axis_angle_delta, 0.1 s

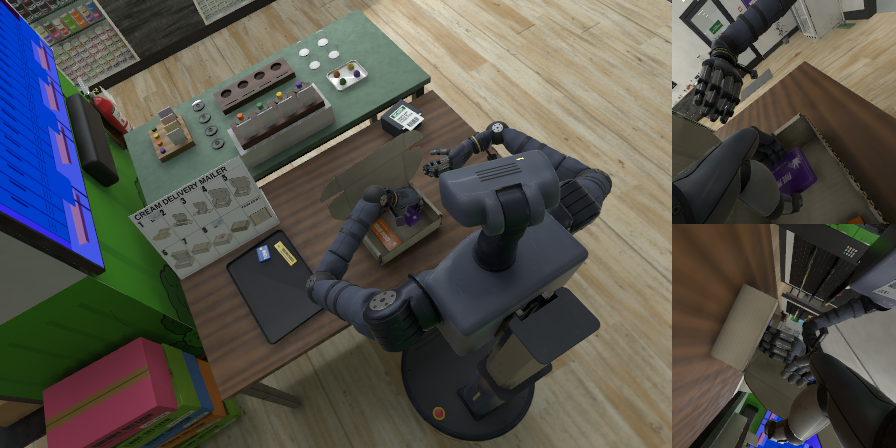R 517 -199 963, 73 63 -26, -65 76 1, 62, tips 15 8 124, 21 85 125, 4 85 125, -12 86 121, -27 88 109. L 440 -58 875, -1 -1 -100, -3 100 -1, 50, tips 15 -11 124, 21 -76 125, 4 -76 126, -12 -76 122, -27 -73 110. Base. Camera -156 301 2111, 50 -9 -86, -49 -85 -19

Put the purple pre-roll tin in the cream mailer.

right position: 0.0 0.1 0.0; rotation: -0.79 -0.38 0.48 0.1; gripper: 6.2; thumb: 0.0 0.0 0.0; index: 0.0 0.0 0.0; middle: 0.0 0.0 0.0; ring: 0.0 0.0 0.0; little: 0.0 -0.1 0.0
left position: 0.3 0.1 -4.5; rotation: -0.40 -0.87 0.28 0.5; gripper: 3.5; thumb: 0.0 -1.9 -0.3; index: -0.1 1.0 -0.1; middle: 0.0 0.6 -0.1; ring: 0.0 0.2 0.0; little: 0.0 -0.1 0.0
base: 0.0 0.0 0.0
